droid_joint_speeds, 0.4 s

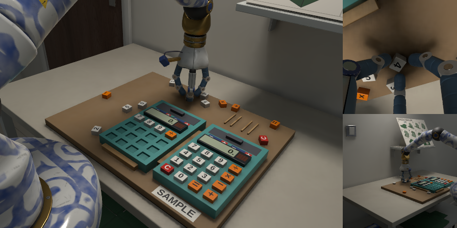R joints -17 58 -14 68 14 56 -35, 640 89 840, -1 -1 -100, 80 59 -1, 29, tips 0 -23 147, 19 11 146, -20 11 146. Torso joints 534. Base. Camera 17 -328 1252, 66 51 -55, 64 -77 5

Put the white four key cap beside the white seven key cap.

[0.00, 0.00, 0.00, 0.01, 0.00, -0.01, 0.02, 0.95, 0.000, 0.016, 0.000, -0.016, -0.011, 0.001, 0.016, -0.008, 0.000, 0.000, 0.000, 0.000, 0.000]
